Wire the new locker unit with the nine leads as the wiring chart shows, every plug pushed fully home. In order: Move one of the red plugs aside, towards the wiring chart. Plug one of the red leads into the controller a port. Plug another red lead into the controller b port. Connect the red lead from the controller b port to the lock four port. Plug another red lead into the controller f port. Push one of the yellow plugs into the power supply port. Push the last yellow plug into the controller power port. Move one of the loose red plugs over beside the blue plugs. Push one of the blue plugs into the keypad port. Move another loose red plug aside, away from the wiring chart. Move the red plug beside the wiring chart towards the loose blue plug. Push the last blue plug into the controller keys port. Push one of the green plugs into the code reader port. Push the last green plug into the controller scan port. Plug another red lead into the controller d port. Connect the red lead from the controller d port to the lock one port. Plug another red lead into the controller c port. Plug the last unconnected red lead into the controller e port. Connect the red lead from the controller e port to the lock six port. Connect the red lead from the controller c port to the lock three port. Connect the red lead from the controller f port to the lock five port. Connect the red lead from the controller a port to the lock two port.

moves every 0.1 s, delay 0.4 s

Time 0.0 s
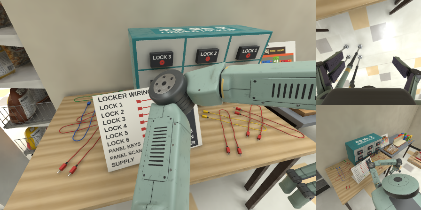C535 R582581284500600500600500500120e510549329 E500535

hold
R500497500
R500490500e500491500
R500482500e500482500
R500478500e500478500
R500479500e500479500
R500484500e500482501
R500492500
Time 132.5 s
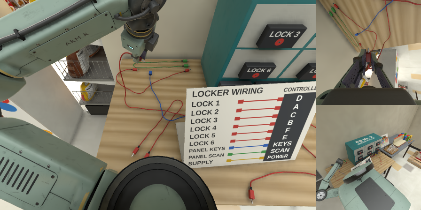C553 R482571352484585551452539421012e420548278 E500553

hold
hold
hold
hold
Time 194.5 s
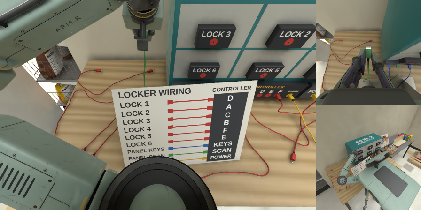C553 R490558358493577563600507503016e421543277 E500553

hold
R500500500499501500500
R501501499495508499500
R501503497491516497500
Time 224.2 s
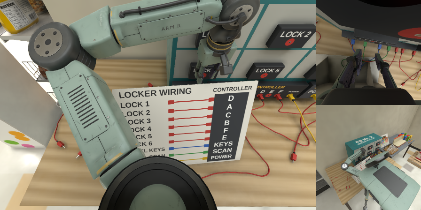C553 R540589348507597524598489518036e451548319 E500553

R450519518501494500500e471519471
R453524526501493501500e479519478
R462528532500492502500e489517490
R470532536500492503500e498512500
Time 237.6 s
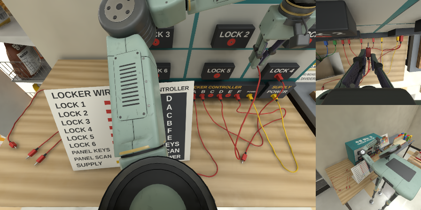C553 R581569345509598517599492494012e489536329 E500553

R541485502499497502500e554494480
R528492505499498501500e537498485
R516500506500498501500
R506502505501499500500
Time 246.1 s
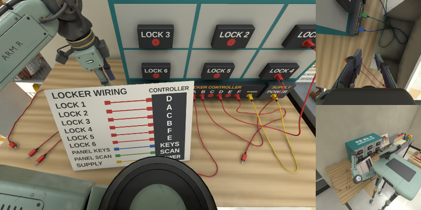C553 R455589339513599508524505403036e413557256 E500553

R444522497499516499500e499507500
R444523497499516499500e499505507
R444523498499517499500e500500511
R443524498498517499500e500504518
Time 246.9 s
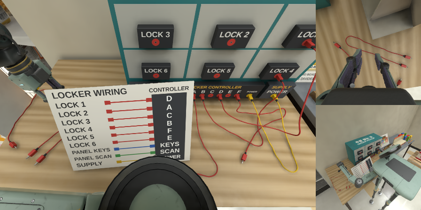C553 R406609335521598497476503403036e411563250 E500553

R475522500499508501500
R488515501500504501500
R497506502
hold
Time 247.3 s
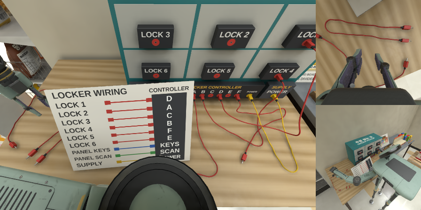C553 R382620334523597489453501412036e412568261 E500553

hold
R500500501
B499501500
B493506500
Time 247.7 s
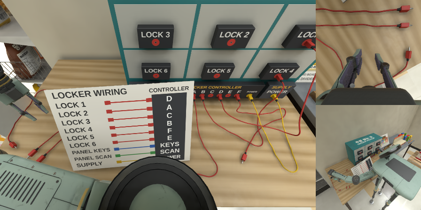C553 R375627333522597487447500415036e412572266 E500553

B481514500
R499500499500500500500 B468522499
B459528499
R500499499 B456531499
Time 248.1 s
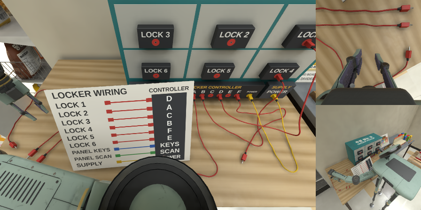C553 R375627333521597487447500415036e412572266 E500553

B457530499
B465525499
B476517499
B490507500
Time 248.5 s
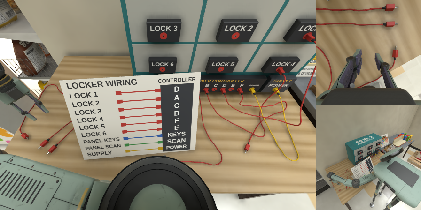C553 R375627333521597487447500415036e412572266 E500553

hold
hold
hold
hold
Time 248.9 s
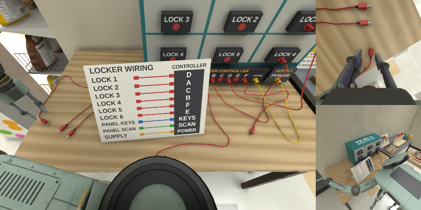C553 R375627334521597487447500415036e412572267 E500553

hold
hold
R498508499500500499485
R496517497
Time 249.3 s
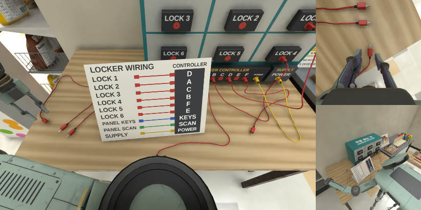C553 R375627333521597487447500415036e412572266 E500553

R497521498
R498518499
R500511500
R500504500500500500479
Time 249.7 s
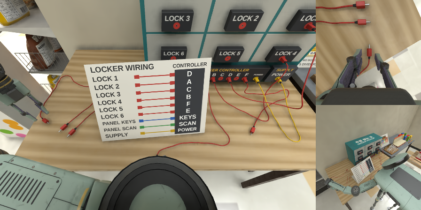C553 R374629333522597487447500415033e412572267 E500553

hold
hold
hold
hold
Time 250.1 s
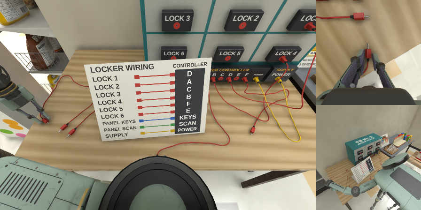C553 R374636333522597487447500415020e412577266 E500553

hold
R500497501
R503482504503496502500
R507465509506492503500e498483484
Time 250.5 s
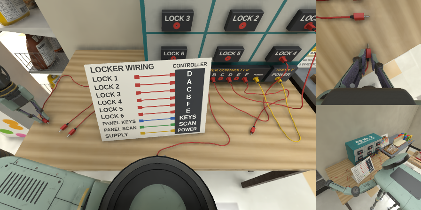C553 R374636333522597487447500415013e412577267 E500553

R512451514511487505500e497475475
R516447519514483507500
R519445522515480509500
R520446523515479509500e502477473
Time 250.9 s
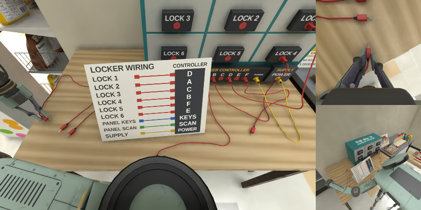C553 R375630334520597490450502413012e412575265 E500553

R522448525513479506500
R524449526511480501500
R525451527510482496500e504482507
R527451528510483493500e505480510
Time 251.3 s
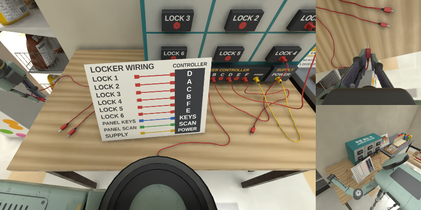C553 R382607343507599514473515405012e411565253 E500553

R528452527509485491500e506481512
R528453527510485490500e505484514
R528453528511485489500e505487512
R530452528512485488500e505487511
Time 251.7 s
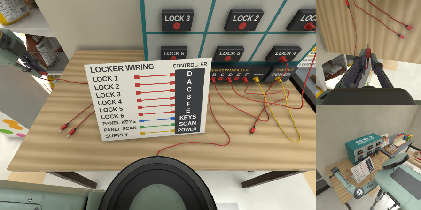C553 R394583356501594533505533406012e413554252 E500553

R531453527513486487500e505487508
R531453527514486488500e505488505
R531454527515487488500e505490504
R532453528517487488500e504492504
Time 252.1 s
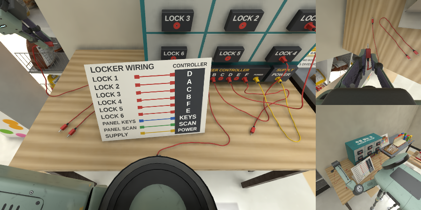C553 R405564366506589546529543414012e415548256 E500553

R532454528518487489500e501500508
R533454528518487490500e501500509
R534455529519487490500e502498509
R533455528520487491500e503499512
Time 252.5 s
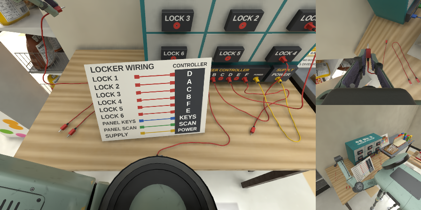C553 R419544378510575565553551433012e418542260 E500553

R534456528521487493500e503503519
R535455529522487494500e505502522
R534456529523488496500e508501529
R534457528523488497500e511506539
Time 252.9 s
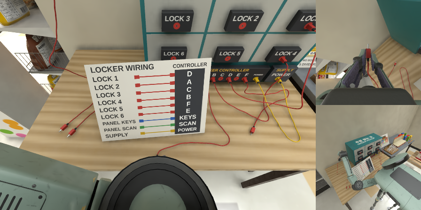C553 R433524390505554584572556460012e419541264 E500553

R532460527522488498500e515502540
R530463526521489499500e518501540
R523471520516491500500e517505536
R515481513511494500500e513505527
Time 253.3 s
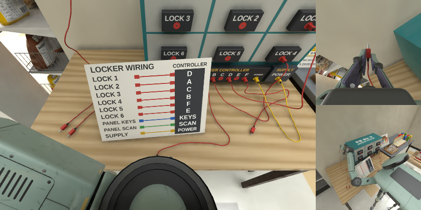C553 R448504403491525597581558493012e422541274 E500553

R506491507506497500500
R501498502
hold
hold
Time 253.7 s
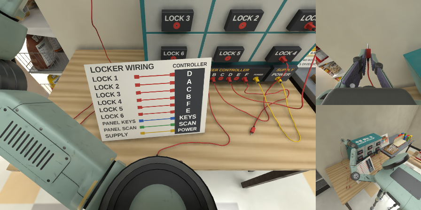C553 R460490412478499598582555519012e429542291 E500553

hold
hold
hold
hold
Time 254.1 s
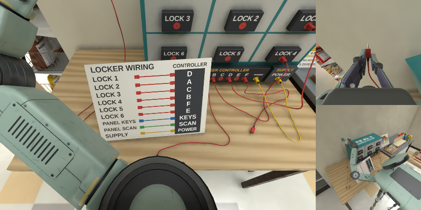C553 R461489413477496597581554522012e430543294 E500553

hold
hold
hold
hold
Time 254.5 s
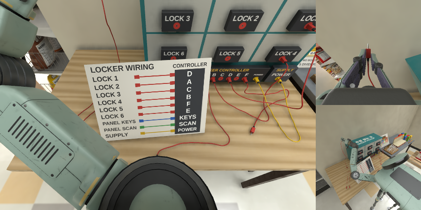C553 R461489413477496597581554522012e430543294 E500553

hold
hold
hold
hold
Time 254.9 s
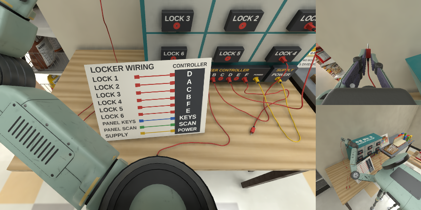C553 R461489413477496597581554522012e430543294 E500553

hold
hold
hold
hold
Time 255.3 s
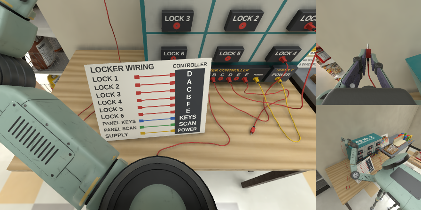C553 R461489413477496597581554522012e430543294 E500553

hold
hold
hold
hold
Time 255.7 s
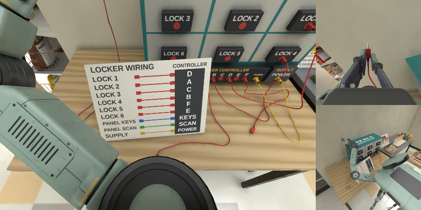C553 R461489413477496597581554522012e430543294 E500553

hold
R500513486492505497500
R500527471483511494500
R500537460477516493500
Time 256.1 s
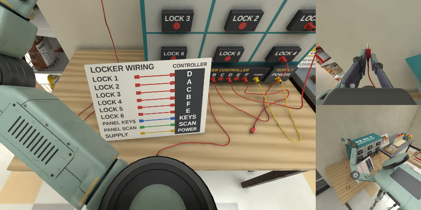C553 R461489413477496597581554522012e430543294 E500553

R503542456472518492500
R506545454469519493500e489507482
R508546454468519494500e493505488
R511546456468518495500e498502497
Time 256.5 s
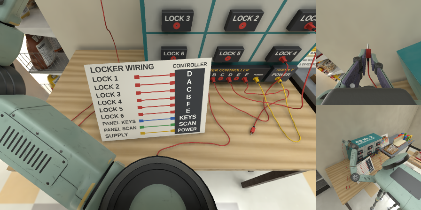C553 R461496406487512598586552505012e427544290 E500553

R515548457466518496500e502500505
R522548462466517498500e506497511
R529548468467515500500e510496519
R536546475469512500500e513496525
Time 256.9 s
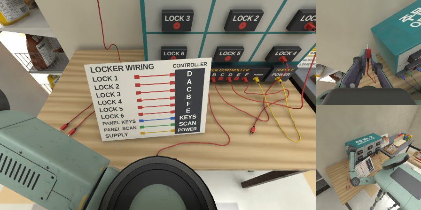C553 R464516386515552584586535463012e422548282 E500553

R542545482470509500500e516498529
R545542488475506501500e517500529
R547539493479503501500e517492522
R550537496482499500500e518490520
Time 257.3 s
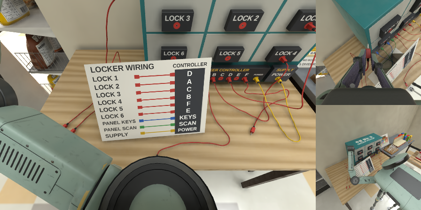C553 R474536371532583545574508434012e423548285 E500553

R550535499485496500500e519497523
R552534501488494500500e519503525
R552533503490493499500e520504526
R554532503492491499500e521509527
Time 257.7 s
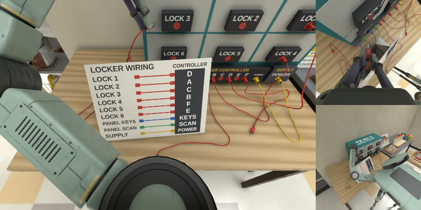C553 R494554367533594511570484431012e430547296 E500553

R553532504494489500500e522510526
R553532504496487501500
R552530504498486501500
R552530503500485502500e525498518
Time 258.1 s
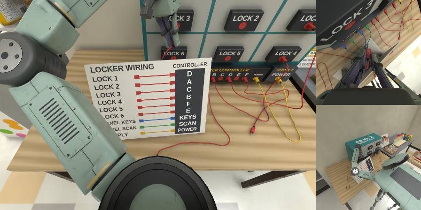C553 R519571368533594496577471443012e441548310 E500553

R552531504502485503500e529494517
R551533505504484504500e533493517
R549534506505484506500e537495518
R546536507507484508500e543498519
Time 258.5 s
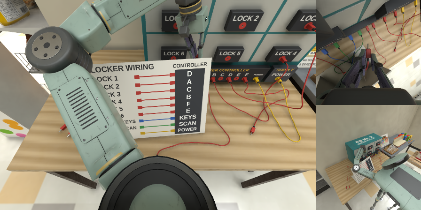C553 R539583369531595497586470459012e449550318 E500553

R544539507508484510500e549506521
R540541508509485511500e553511520
R536540509509487511500
R526535508508491509500
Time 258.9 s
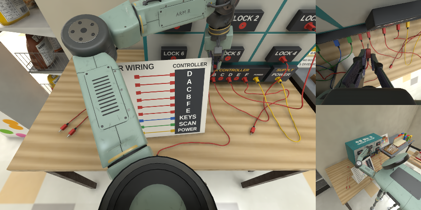C553 R563600372520597510597482482012e469547328 E500553

R515529506505494506500
R506524505
R502521504
R500512503
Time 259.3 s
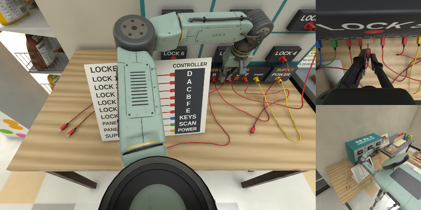C553 R577615374503598522600497498012e486551334 E500553

hold
hold
hold
hold
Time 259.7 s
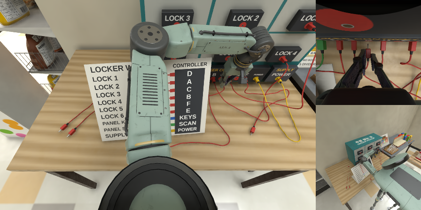C553 R580625376499597525600501501012e494555336 E500553

hold
R500499500
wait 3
R501500501
R502499502501501499500
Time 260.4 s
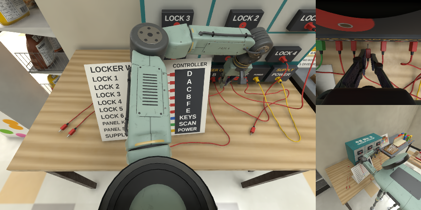C553 R580625377499597525600500501012e494556337 E500553

R501499503
R500499504e502498500
R500500505e503498500
R500500504
R500500503
hold
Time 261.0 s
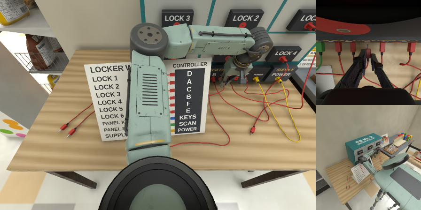C553 R580625377500597526600500500012e494556337 E500553

hold
R500500505
R500501508
R500502511
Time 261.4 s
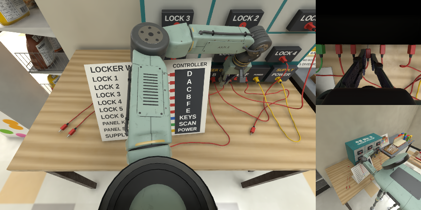C553 R580625379500597525600500500012e494556337 E500553

R500503511501501500500
R499504510503501500500
R500504506505500500500
R500502503502500500500
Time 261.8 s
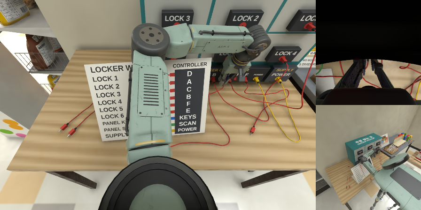C553 R580625380500597525600500501012e495556337 E500553

R501499501498500499500
hold
R501499500
R501500500500500500500
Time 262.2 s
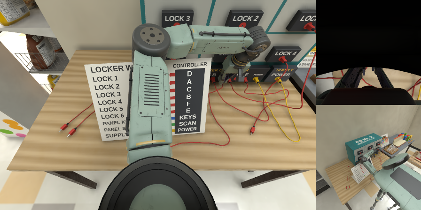C553 R580625382499596528600501500012e495557337 E500553

hold
hold
R501500500500500500512
hold
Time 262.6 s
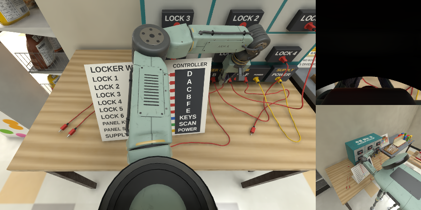C553 R580625381500597525600500500012e495557337 E500553

R500500500
hold
R499498500
R500489496e499491498
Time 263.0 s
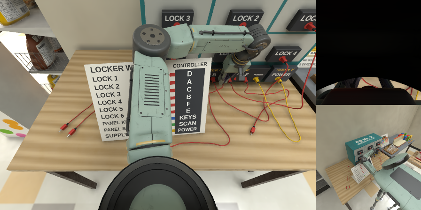C553 R580625381500597525600500501016e495557337 E500553

R499480492e497485496
R495477492500498500500
R490478494500496500512
R484478495499494499500
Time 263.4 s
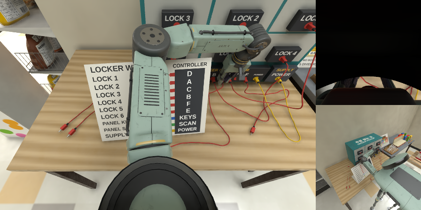C553 R580624381500597525600500501024e495557337 E500553

R479478495499492499500
R475477496499490499500e478495495
R471474496499489500500e477498495
R464471496499487500500e473491491
